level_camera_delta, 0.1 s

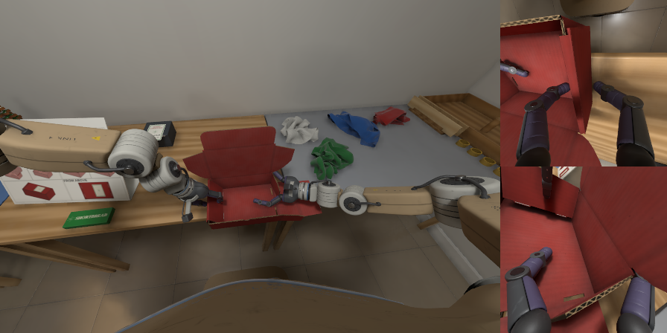R 35 532 342, -90 28 32, 18 -44 88, 100, tips 0 -58 146, 0 59 147. L -137 524 268, 26 95 19, -96 28 -8, 36, tips 0 24 146, 0 -29 147. Base. Head -7 51. Camera 1372, 0 78 63, 100 0 0

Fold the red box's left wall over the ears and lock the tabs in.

R502510501507501494514t500486498i500501500 L502457501488514526497t500500500i500504500 B500500500
